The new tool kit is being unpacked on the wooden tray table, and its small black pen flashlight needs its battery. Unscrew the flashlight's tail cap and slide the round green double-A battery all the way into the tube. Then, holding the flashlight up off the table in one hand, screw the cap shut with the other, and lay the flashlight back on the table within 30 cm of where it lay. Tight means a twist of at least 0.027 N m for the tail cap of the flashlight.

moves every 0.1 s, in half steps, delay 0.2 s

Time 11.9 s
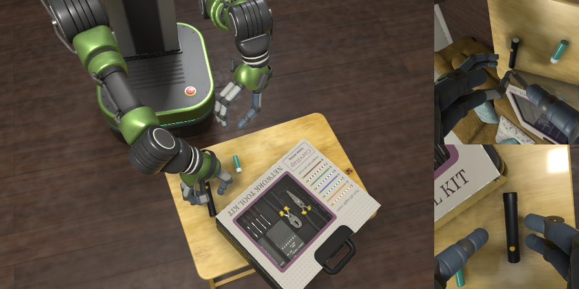C563 R499722331518598487404514474036t500473645i512526647m488526647e429654407 L512699368463566434578561518039t500529645i512472647m488472647e502700471

hold
hold
R496496505
hold
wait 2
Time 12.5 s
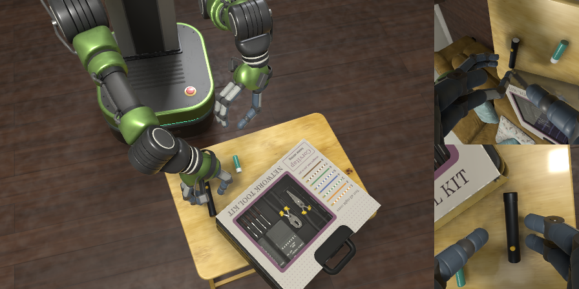C563 R499722331518598487404514474036t500473645i512526647m488526647e428655408 L512699368463566434578561518039t500529645i512472647m488472647e502700471

Ri500498499m500498499
R497502503t500504499i500496499m500496499
R497508503t500501500i500499500m500499500
R497510503t500503500i500498500m500498500
R496510505t500499500i500501500m500501500
R496512505t500504499i500496499m500496499
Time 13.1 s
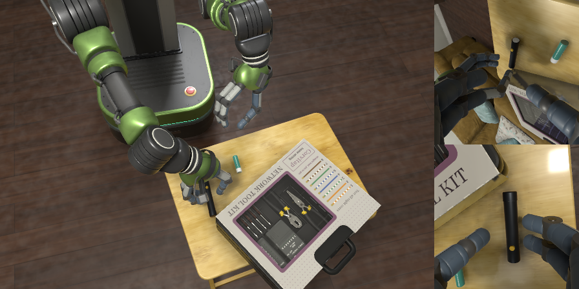C563 R499723331518598487404514474032t500475645i512524647m488524647e429654408 L512699368463566434578561518039t500529645i512472647m488472647e502700471

R496514507t500501500i500499500m500499500
R496512505t500504499i500497499m500497499
R497514503t500499501i500501501m500501501e503492497
R497516503e505484491
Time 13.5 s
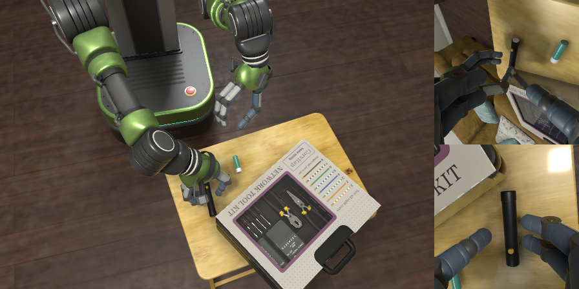C563 R499725332518598487404514474028t500477645i512522646m488522646e429654407 L512699368463566434578561518039t500529645i512472647m488472647e502700471

R497518503e508472488
R497518503e509456486
R496516507e510452482
R494510506e507464490
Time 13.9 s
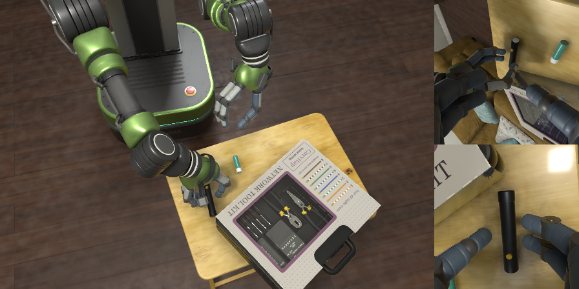C563 R499729332518598487404514474030t500476646i512523647m488523647e430650406 L512699368463566434578561518039t500529645i512472647m488472647e502701470

hold
hold
hold
hold
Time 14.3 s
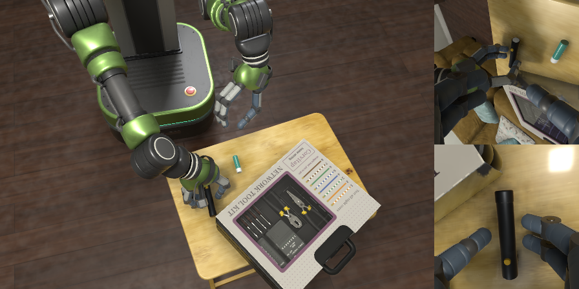C563 R498731332518598487404514474030t500476646i512523647m488523647e431646404 L512699368463566434578561518039t500529645i512472647m488472647e502701470

hold
Re503488499
Re506474494 L497502501
Re507468490 L497508501
Re507476490 L497512501
R499496504 L499512502
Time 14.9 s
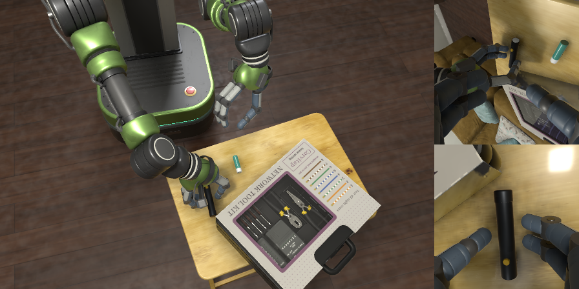C563 R498731332518598487404514474030t500476646i512523647m488523647e431642403 L512700368463566434578561518039t500529645i512472647m488472647e502702470

L499508502
hold
hold
hold
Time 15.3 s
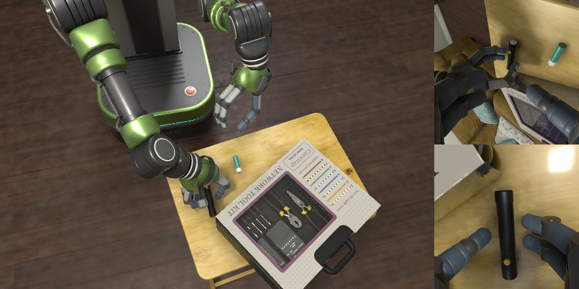C563 R498731332518598487404514474030t500476646i512523647m488523647e432641402 L512702368463566434578561518039t500529645i512472647m488472647e502703471

R497498503499500502500
R499498504496502511500e508510507
R503498505493504523500
R503498505493504523500e512546527
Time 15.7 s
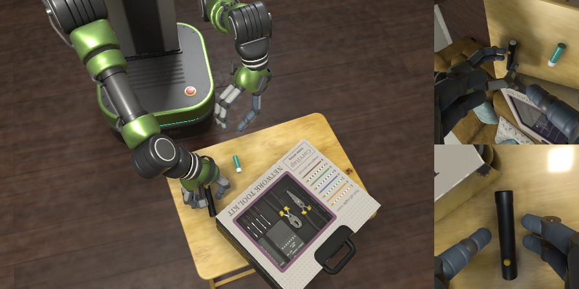C563 R498731332516598487404512474030t500476646i512523647m488523647e432642402 L512702368463566434578561518039t500529645i512472647m488472647e502703471

R500500506
hold
hold
hold
